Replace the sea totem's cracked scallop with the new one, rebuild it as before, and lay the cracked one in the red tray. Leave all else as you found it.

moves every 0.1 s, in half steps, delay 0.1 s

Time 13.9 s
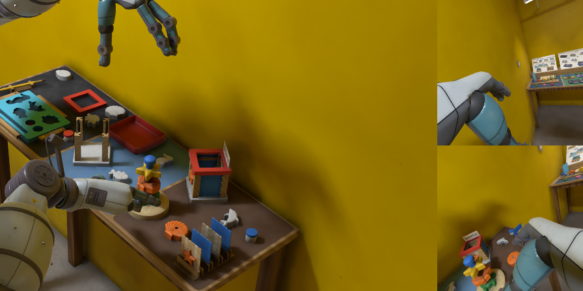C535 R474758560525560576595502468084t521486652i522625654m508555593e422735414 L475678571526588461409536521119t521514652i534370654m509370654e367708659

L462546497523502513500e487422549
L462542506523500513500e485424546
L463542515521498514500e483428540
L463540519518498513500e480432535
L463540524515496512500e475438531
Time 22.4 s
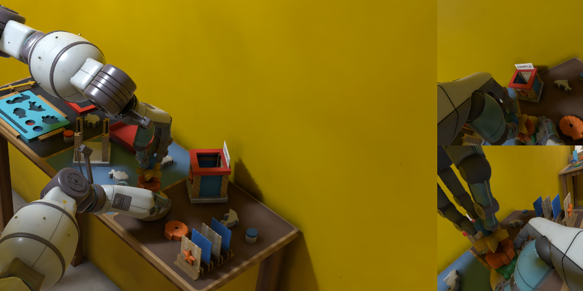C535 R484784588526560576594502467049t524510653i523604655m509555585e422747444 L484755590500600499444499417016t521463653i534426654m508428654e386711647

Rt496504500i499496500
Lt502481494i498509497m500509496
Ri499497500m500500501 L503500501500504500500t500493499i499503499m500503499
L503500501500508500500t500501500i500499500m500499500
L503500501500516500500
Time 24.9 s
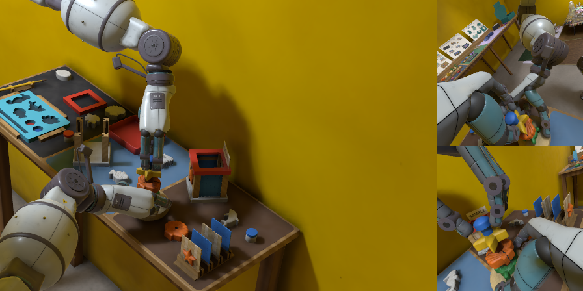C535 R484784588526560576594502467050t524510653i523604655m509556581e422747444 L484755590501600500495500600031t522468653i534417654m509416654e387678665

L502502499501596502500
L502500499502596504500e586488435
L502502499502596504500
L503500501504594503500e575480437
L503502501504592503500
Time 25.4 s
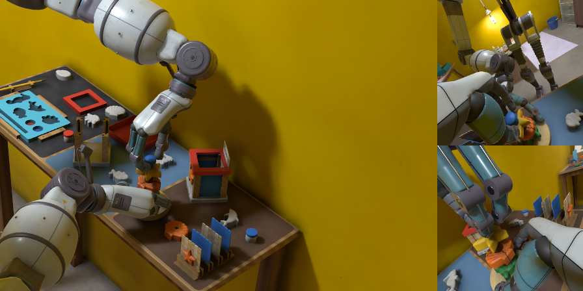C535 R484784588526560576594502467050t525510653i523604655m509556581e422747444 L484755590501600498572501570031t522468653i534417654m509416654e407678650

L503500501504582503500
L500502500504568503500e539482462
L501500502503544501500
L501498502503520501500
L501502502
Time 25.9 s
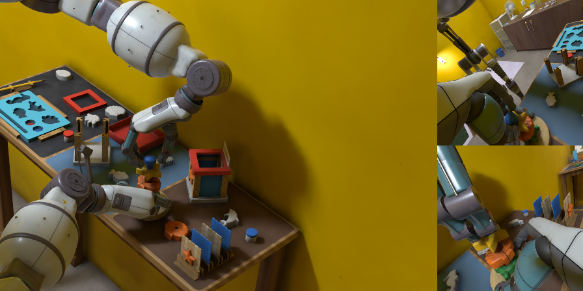C535 R484784588526560576594502467050t525510653i523604655m509556581e422747444 L485755590500600499598500520031t522468653i534417654m509416654e418673640

hold
hold
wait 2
L503504501
hold
hold
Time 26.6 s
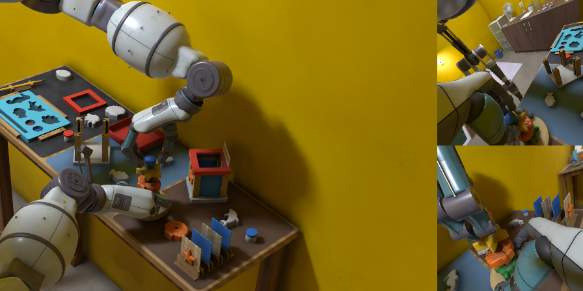C535 R484784588526560576594502467050t524510653i523604655m509556581e422747444 L485755590500600500598500519031t522468653i534417654m509416654e419673639

hold
L500500500t500498500i500501500m500501500
L497500499t500495500i500504500m500504500
hold
Lt500496500i500504500m500504500
L500504500500502500500t500501500i500504500m500504500
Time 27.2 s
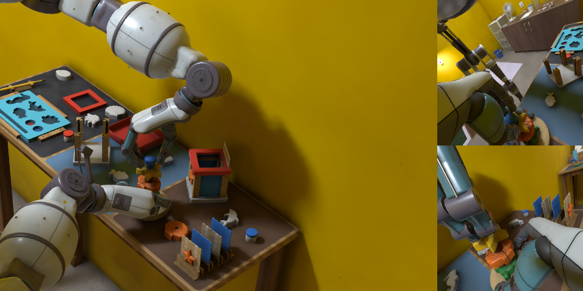C535 R484784588526560576594502467050t524510653i523604655m509556581e422747444 L484755590500600500598500519025t522465653i534420654m509419654e418673639

L500504500500498500500i500504500m500504500
L500502500500484500500i500504500m500504500
L503500501500468500500i500505500m500504500
L504502503500448500500i500499500m500504500
L504502503499432498500m500504501e463512537
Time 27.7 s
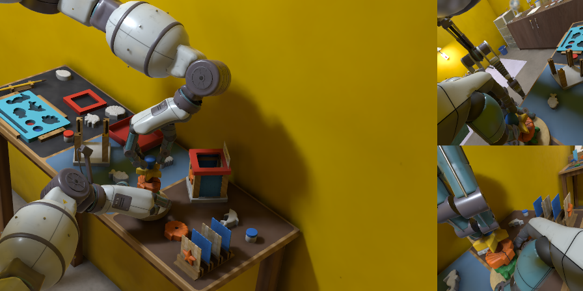C535 R484784588526560576594502467050t525510653i523604655m509556581e422747444 L484755590500600500596500529021t521467654i534425655m509425654e417674640

L502502504497418499500t500495499i499504499m500501499
L502500504497410499500t501488498i499508499m500503498e439512556
L502502504497408499500t501483496i498510497m500506496
L502500504497406499500t502483495i498509497m500507496
L501502502497406499500t503484496e418506563
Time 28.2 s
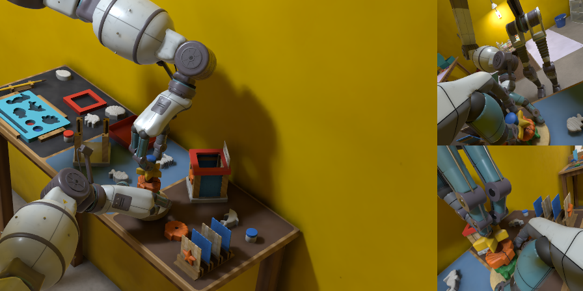C535 R485784588526560576594502467050t524510653i523604655m509556581e422747444 L485755590500600501553499585018t520464653i534425655m509426654e404678652

L502500504497406499500m499507497
L502500504496406497500
L499500503496408497500e423488551
L499500503498416496500
R500512500 L501500502499426498500
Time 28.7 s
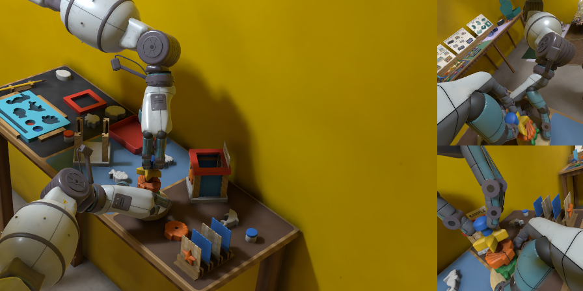C535 R484784588525560576594502467050t524510653i523604655m509556581e422747444 L485755590499600501473499596017t520464653i534425655m508427654e385677666

L500500500499432498500
L498500501499434498500e464498518
L498500501499436498500
R500514500 L498500501499438498500
L500500500499436498500
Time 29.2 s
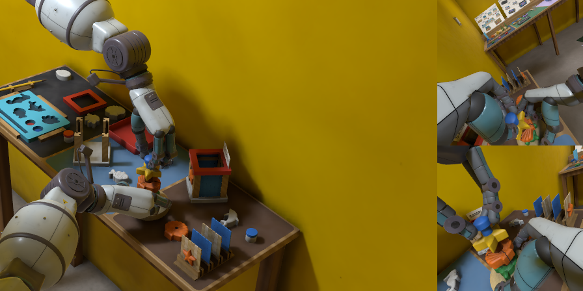C535 R484784588525560576594502467050t525510653i523604655m509556581e422747444 L485755590499600500422499562017t520464653i534425655m508427654e376675671

R500512500t495506500 L500500500501432497500
L500498500502426499500
L500498500502418499500
L500498500502412499500e524552468
L500498500502408499500
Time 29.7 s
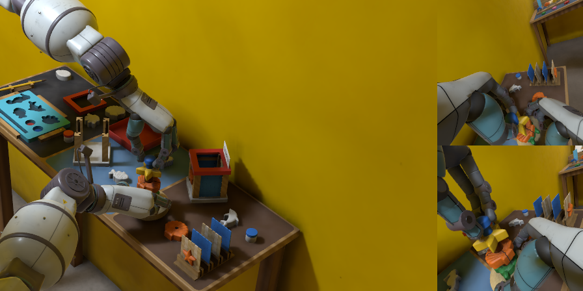C535 R484784588525560576594502467050t525510653i523604655m509556581e422747444 L485755591499600499400499504017t520463653i534425655m508427654e373685669

Rm500499501 L502498499502406499500e553550450
L502498499502406499500
L502498499503414501500
L502498499503428501500t504485496i498511497m500505498e554536443
L502498499504452503500
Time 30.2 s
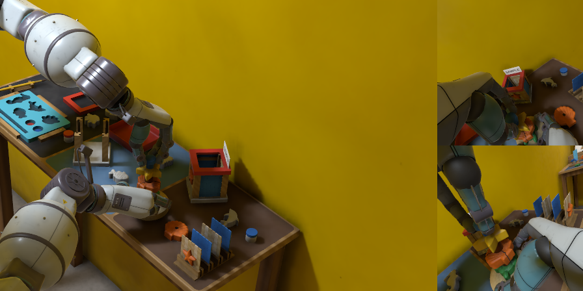C535 R484784588525560576594502467049t525510653i523604655m509555582e422747444 L484755591500600498428499430017t521464653i534425655m508427654e384699656

L502498499504476503500
hold
hold
L502498499502504499500t503488497i499508497m500504498
L502500499500508500500t501496499i500503499m500501499
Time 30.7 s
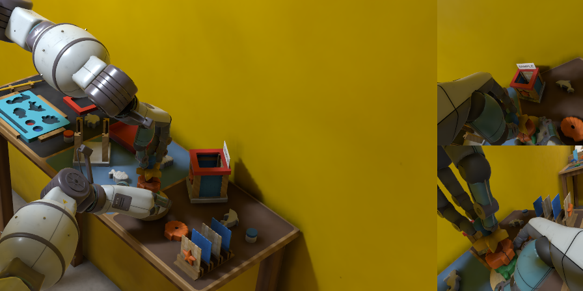C535 R484784588525560576594502467049t525510653i523604655m509555582e422747444 L484755591500600500445500416017t521464653i534425655m508427654e390702651

L502500499500516500500t500501500i500499500m500499500
L503500501500528500500
L503500501500546500500t500501500i499499500m500499500
L501502502500562500500t500501500e461464547
L501502502500576500500t500503500i500497500m500497500
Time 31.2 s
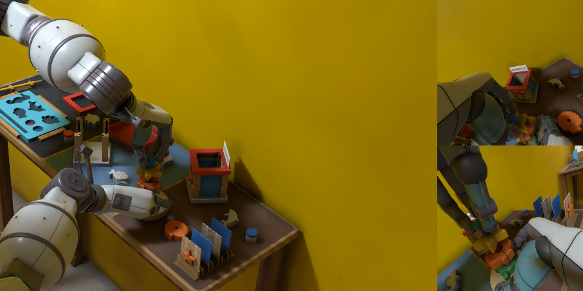C535 R484784588525560576594502467049t525510653i523604655m509555582e422747444 L484755590500600500429500429021t521465653i534423655m508425654e386699655

L501502502498588501500t500506500i500493500m500491500
L501500502497594499500t500504500i500493499m501490500e445444555
L501500502497594499500t500501500i500496499m501494500
L501502502497588499500t500498500m501499501
L501502502496580502500
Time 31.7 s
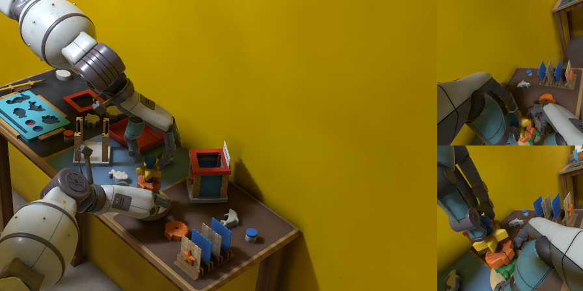C535 R484784588526560576594502467049t525510653i523604655m509555582e422747444 L484755590500600501400500498034t521470653i533416655m509415654e375686668

L501502502496574502500m500501500e502444517
L503500501497568499500e520430512
Rm500500501 L503502501497562499500e533418508
L502502504498558501500e538430500
L505500504499558503500
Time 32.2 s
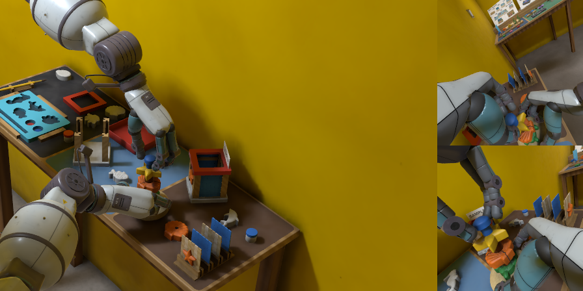C535 R484784588526560576594502467049t525510653i523604655m509555582e422747444 L484755590501600501419500559032t521469653i534416654m509416654e377670672

L504502503499558503500
L503504501499560503500
L500502500499566503500
L502500499499574503500e544524468
L502502499499582503500
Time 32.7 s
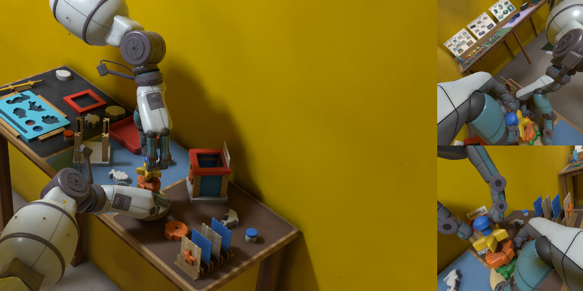C535 R484784588526560576594502467049t525510654i523604655m509555583e422747444 L485755590501600501461500592032t521469653i534416654m509416654e384669669

L504502498501590502500e573514449
R500514500 L502504499501594502500
L502502499502594504500e582500437
L500502500502594504500
L502500499504596503500e580486432
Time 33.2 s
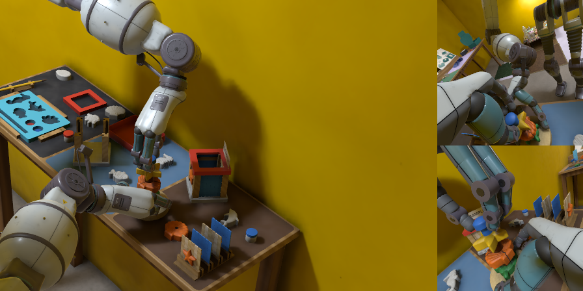C535 R484784588526560576594502467049t525510654i523604655m509555583e422747444 L484755590501600499538501593032t521468653i534416654m509416654e401673657

L500502500504594503500
L501502502505592502500e564480440
L501502502505580502500
L501500502504566500500
L501502502503542501500
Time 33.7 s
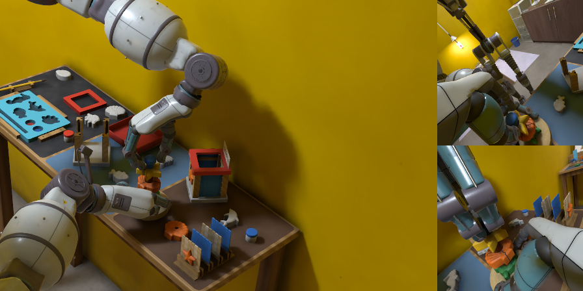C535 R484784588526560576594502467049t525510654i523604655m509555583e422747444 L484755590501600499593500537032t521468653i534416654m509416654e417670642

hold
R501512502
L502500504503500501500
Lt500499500
R500512500 L503502501t500495500i500504500m500504500
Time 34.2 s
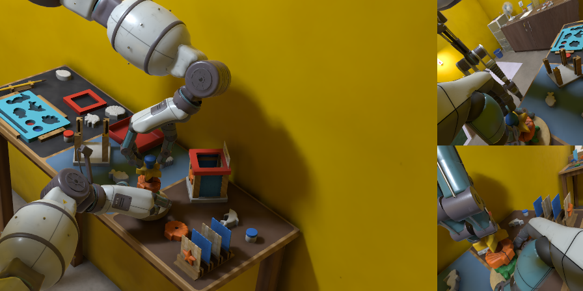C535 R484784588526560576594502467049t525510654i523604655m509555583e422747444 L484755590500600500598500519032t521468653i534416654m509416654e419669639

Lt500494500m500505500
Lt500495500i500504500m500505500
L501502502t500501500i500504500m500505500
Li500504500m500505500
Li500505500m500505500
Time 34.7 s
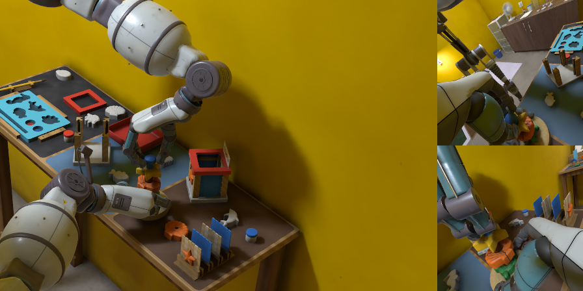C535 R484784588525560576594502467049t525510654i523604655m509555583e422747444 L484755590500600500598500519023t521465654i534421654m509422654e420669639

L501502502500488500500i500505500m499500500
L503502501500474500500t501497500i500501500m500501500e491500509
L503502501500454500500t501491498i499502499m500504498
L503502501500436500500t502485496i499505498m500507497
L501504502498422501500t501484496i499508497m499508497e454514546
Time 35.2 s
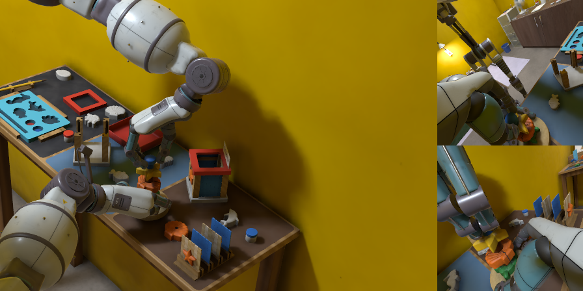C535 R484784588526560576594502467049t525510654i523604655m509555583e422747444 L484755590500600501593499536020t521465653i534424655m509425655e418669641

L501502502497412499500t502484496i499508497
L501502502497408499500e434510563
L501500502497406499500
L501500502497406499500
L501500502497406499500e418498563
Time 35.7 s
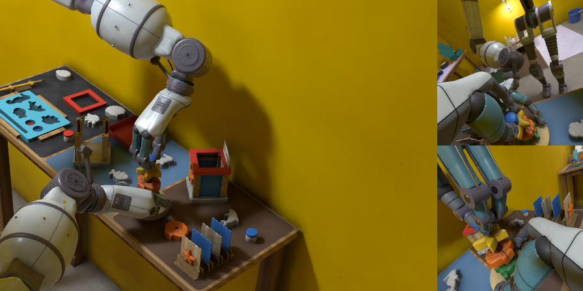C535 R484784588525560576594502467049t525510654i523604655m509555583e422747444 L485755590500600501543499590017t521463653i534425654m508427654e404672655

L499500503497406499500
R500514500 L499500503498406496500e426478554
L500500500498416496500e441462544
L498500501498428496500
L501500502497436499500e472460524
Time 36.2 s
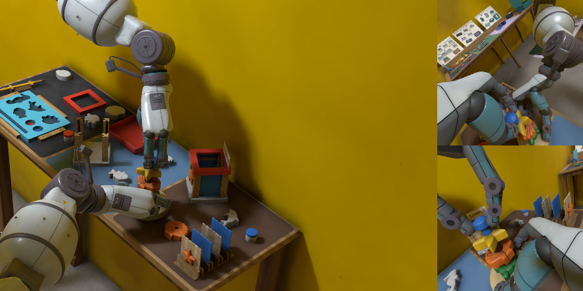C535 R484784588525560576594502467049t525510654i523604655m509555583e422747444 L485755590499600502464498593017t520463653i534424654m508427654e386668668

L500500500497440499500
L500500500499444498500e490460512
L500500500499448498500
L499500498499448498500
L499502498500444500500
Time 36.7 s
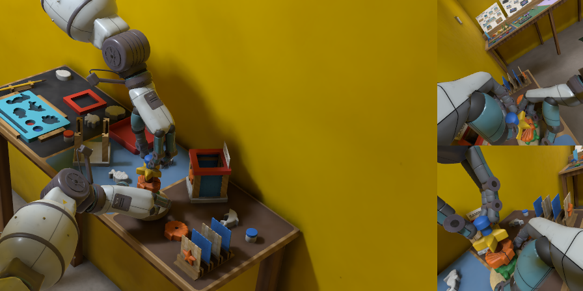C535 R484784588526560576594502467049t525510654i523604655m509555583e421747444 L485755591499600500422499562017t520463653i534424654m508427654e382659672

L500500500502442499500
L500500500502436499500e492544497
L500500500501424497500
R500512500 L502500499501414497500e518554477
L502500499502408499500
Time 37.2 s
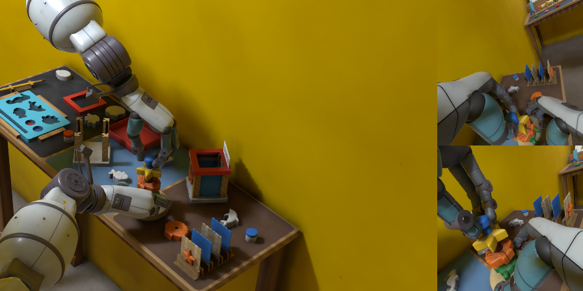C535 R484784588525560576594502467049t525510654i524604655m509555583e421747444 L484755591499600500401499511017t520463653i534424654m508427654e379669672

Rm500500501 L502500499502406499500e552548457
L502500499503406501500
L502498499503410501500
L502498499503422501500e558538446
L502498499503440501500
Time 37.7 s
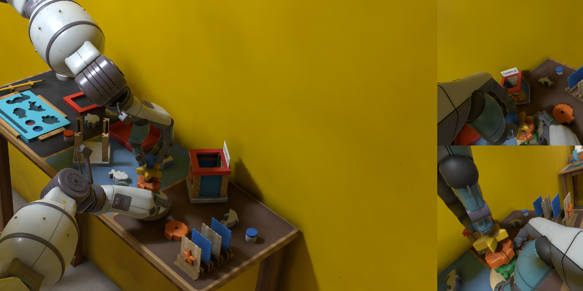C535 R484784588526560576594502467049t525510654i523604655m509555584e422747444 L484755591500600499424499435017t520463653i534424654m508427654e390682661

L502498499503466501500
L501500502
hold
R500514500
R500514500 Lt502489497i498506498m500504498
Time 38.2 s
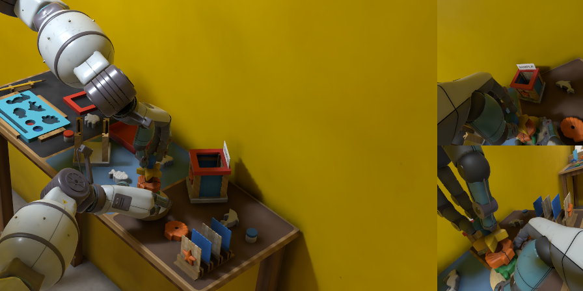C535 R484784588526560576594502467049t525510654i523605655m509555584e422747444 L484755591500600500445500416017t520463653i534424654m508427654e396686656

L503500501501504502500t501497499i500502499m500501499
L503500501501508502500t500501500i500499500m500499500
L501500502500518500500
L500502500500530500500i500499500m500499500e482482523
L500502500500546500500t500501500i500499500m500499500
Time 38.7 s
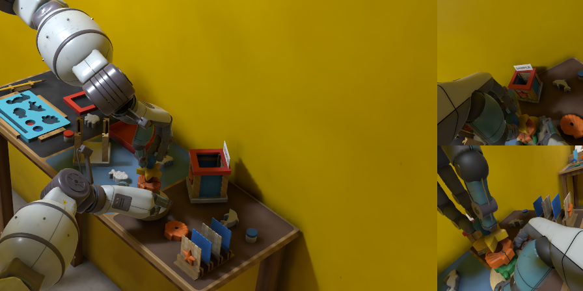C535 R484784588525560576594502467049t525510654i523604655m509555584e421747444 L484754591500600501438500422020t520465653i534423654m508426654e395685657

L503502501500562500500t500503500i500497500m500496500
L503502501498578501500t500506500i500494500m500490500e446460548
L501502502498590501500t501504500m501489500
R500512500 L501498502498594501500t501500500m501495500e443448547
L501502502497594499500
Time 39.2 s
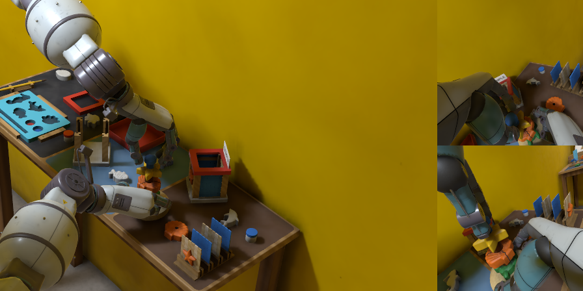C535 R484784588526560576594502467049t525510654i523605655m509555584e421747444 L484755590499600502403500475033t521470653i534417654m509415654e385676666

L503500501496586500500i499500500e472444528
L501502502496580502500
L503500501498570501500
L503502501498560501500e515446503
L503502501496552502500e525442496
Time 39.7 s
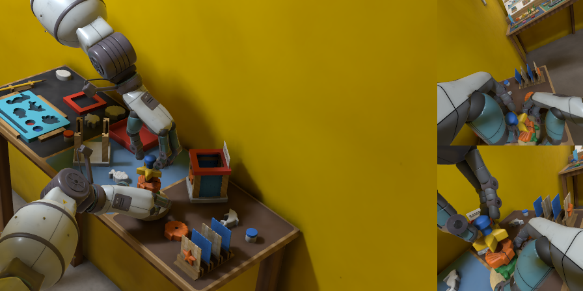C535 R484784588526560576594502467049t525510654i523605655m509555584e421747444 L484755590500600502410499544031t521468653i533417654m509416654e380663672

L504500503496548502500
L504500503498548501500
L501504502498550501500e518498491
L503502501498550501500
L504500500501552502500e519524488
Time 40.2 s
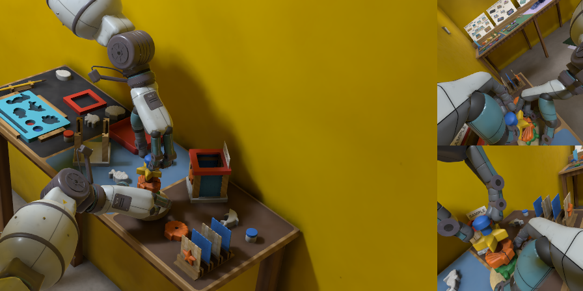C535 R484784588526560576594502467049t525510654i523605655m509555584e421747444 L484755591501600501438500579031t521468653i533417654m509416654e385655671

L502502499501562502500
L502500499499572503500
L503500501499582503500e549534464
L502502499501588502500
L502502499501592502500e574514444
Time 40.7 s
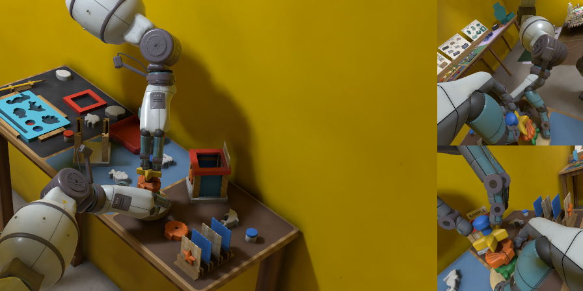C535 R484784588526560576594502467049t525510654i523605655m509555584e422747444 L485754590500600500495500600031t521468653i533417654m509416654e392663665

L502504499501594502500
L503502501503596501500e580498432
L500504500504596503500
L501500502505594502500e573488431
L501502502505592502500
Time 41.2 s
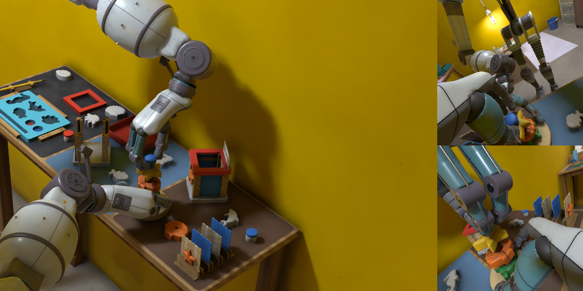C535 R484784588526560576594502467049t525510654i523605655m509555584e421747444 L484754590501600498571501570031t521468653i533417654m509416654e410666651

L502502504505582502500e553482446
L501504502505568502500
L502502504504544500500
L502500504503520501500
L502502504503506501500
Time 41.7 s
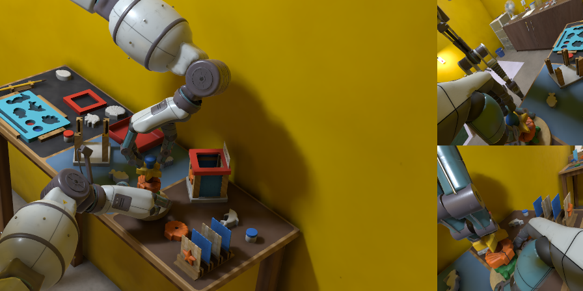C535 R484784588526560576594502467049t525510654i523605655m509555584e421747444 L484754590500600499598500520031t521468653i533417654m509416654e421663639

hold
Li500499500
Lt500496500i500502500m500503500
Lt500495500i500504500m500504500
Lt500495500m500504500
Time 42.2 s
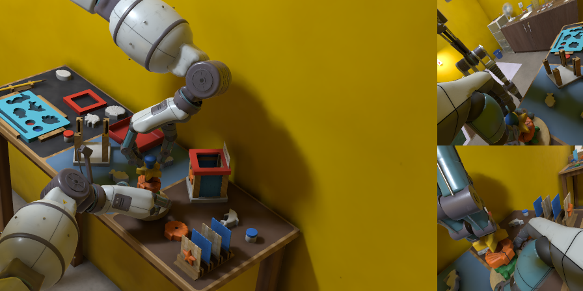C535 R484784588526560576594502467049t525510654i523605655m509555584e421747444 L484755590500600500598500518028t521466653i533417654m509417654e422663639

Lt500501499i500504500m500504500
L501504502t500501499i500504500m500504500
Lt500501500i500504500m500505500
L501502502500490500500i500504500m500505500
L503500501500474500500i500504500m500505500
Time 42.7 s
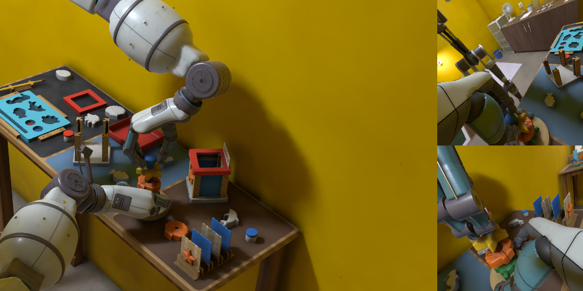C535 R484784588526560576594502467049t525510654i523605655m509555584e421747444 L484755590500600500598500519022t521467653i533424654m509424654e422663638

L503502501500454500500t501496500i500501500m500501500e481504521
L503502501500438500500t501490498i499502499m500503498
L504500503499424498500t502484496i499505498m499506497
L502502504499414498500t502484495i499507497m499507496e444510558
L501500502497408499500t502484496i499509498m499509497
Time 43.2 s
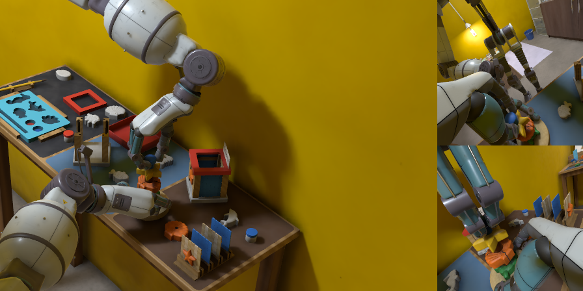C535 R484784588525560576594502467049t525510654i523605655m509555584e421747444 L485755590500600501577499564018t521464653i533425654m509426654e416665645

Rm500500501 L501500502497406499500i499509498e428502566
R500514500 L501500502497406499500m500508497
L502500504498406496500e423490564
L502500504498406496500
L502500504498406496500e429472554
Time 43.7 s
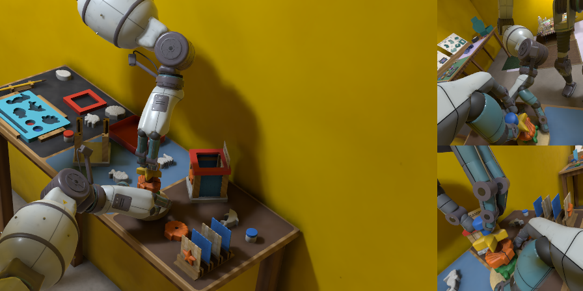C535 R484784588525559576594502467049t525510654i523605655m509555585e421747444 L485755590499600502504498600017t521464653i534426655m509426654e399665660

L501500502496416497500
L499500503496430497500e461458529
L501500502499440498500e482440518
L501500502499444498500
L498500501499450498500
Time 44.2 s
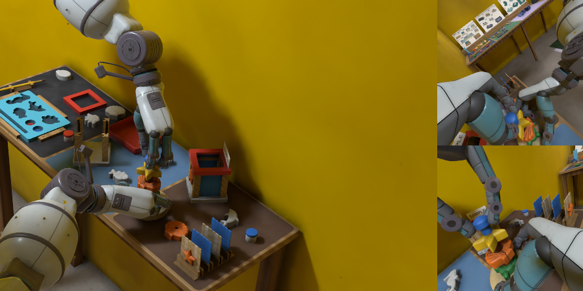C535 R484784588525559576594502467049t525510654i523605655m509555585e421747444 L485755590499600501442499581017t521464653i534426655m509426654e388655669

R500512500 L498500501499454498500e488482508
L500500500500456500500e478522509
L500500500500452500500e464560514
L498500501502444499500
L500500500502436499500
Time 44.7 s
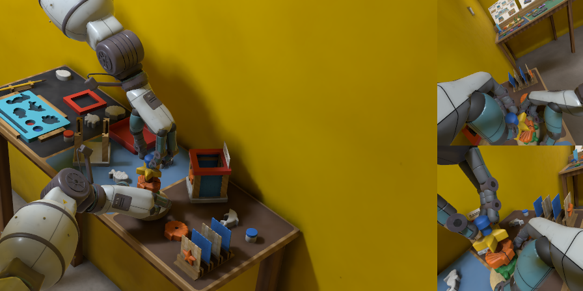C535 R484784588525560576594502467049t525510654i523604655m509555585e421747444 L485755591499600500413499549017t521464653i534426655m509426654e383654672

L500500500502430499500
L501498502501418497500
L501498502501410497500
L501498502502406499500e538554465
L502498499502406499500
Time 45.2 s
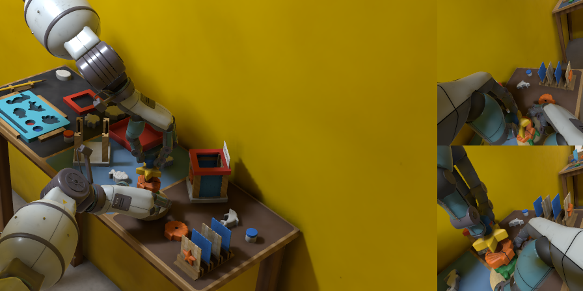C535 R484784588525560576594502467050t525510654i523604655m509555585e421747444 L484755591500600499402499481017t521463653i534425655m509426654e381671670

L502498499504406500500e565544446
L500498500504414500500e569530446
L502498499503428501500e563516452
L502498499503448501500
L502498499504474503500
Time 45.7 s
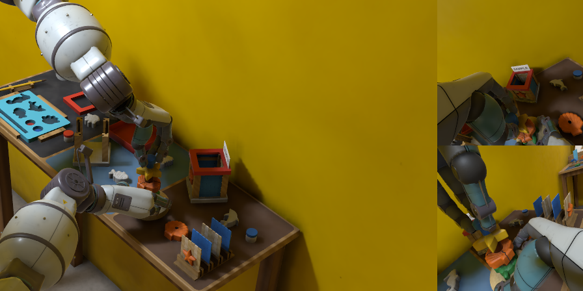C535 R484784588525560576594502467050t525510654i523604655m509555585e421747444 L484755591501600499440500420017t521464653i534426655m509426654e395680659

hold
hold
hold
L501500502500500500500t503484496i498509497
hold
hold
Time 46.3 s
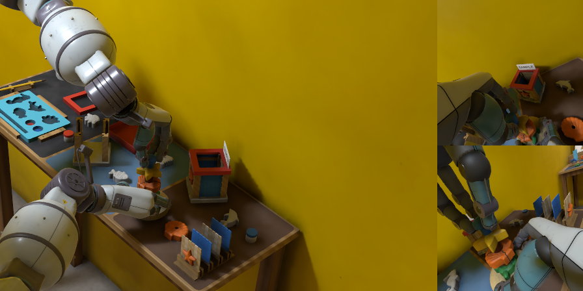C535 R484784588526560576594502467050t525510654i523604655m509555585e421747444 L484755591500600501445501417017t521464653i534426655m509427654e398681656

hold
L502500499500502500500t502489498i498506498m500504499
L502500499500506500500t500498500i500501500m500501500
L500500500500516500500t500501500i500499500m500499500
L500500500500528500500
L501502502500544500500t500501499i500499499m500499499e471476531
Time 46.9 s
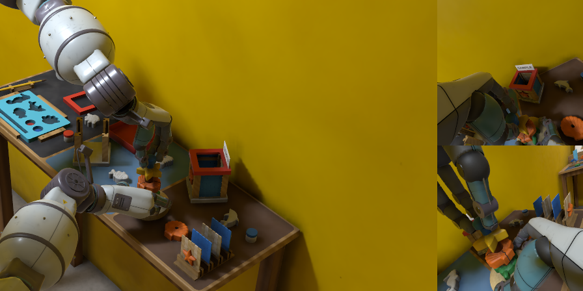C535 R484784588526560576594502467050t525510654i523604655m509555585e421747444 L484754591500600501441501420019t521465654i534424655m509426655e397681657

L503502501500560500500
L503500501498578501500t500504500i500497500m500496500e448460547
L501502502498590501500t500505500i500492500m500490500
L501500502498594501500t500503500m500490500e442452545
L500502500498594501500t501500500i499496500m500495500
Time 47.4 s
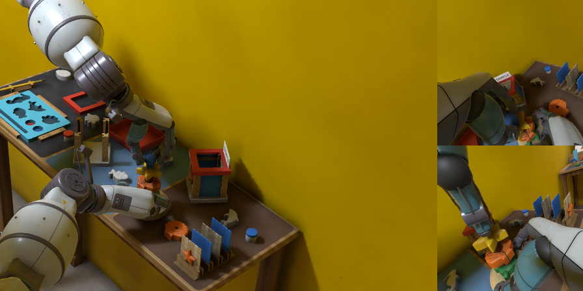C535 R484784588526560576594502467050t525510654i523604655m509555585e421747444 L485754591500600501406500465028t521469653i534420655m509420654e387672667

L503498501498588501500t500498500m500500501e473444527
L501502502496580502500m500502500
L503500501496570500500m500501500e505440509
L504500503497556499500
L504500503498548501500e525438492
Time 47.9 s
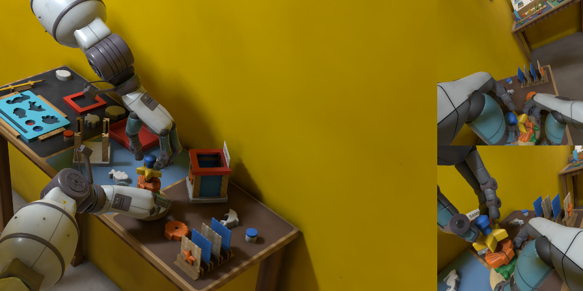C535 R484784588526560576594502467049t525510654i523605655m509555585e421747444 L484755590500600502408499538032t521468653i533416655m509416654e382659672

L503502501499546503500
L505498502498544501500
L503504501499544503500
R500514500 L504500503498544501500e501538497
L503498501498546501500
